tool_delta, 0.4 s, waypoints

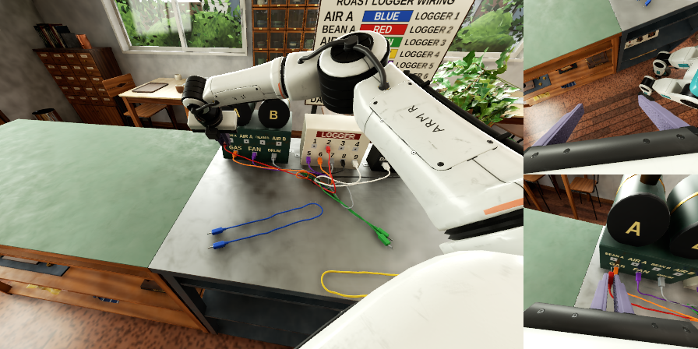R -131 332 575, 3 80 61, 100 0 -5, 12. L -468 281 -50, 9 97 24, 93 0 -36, 128. Base. Head -29 40. Camera 1301, 0 64 77, 100 0 0

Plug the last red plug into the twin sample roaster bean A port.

R500499528494501508488 L500500500500500500500 B500500500
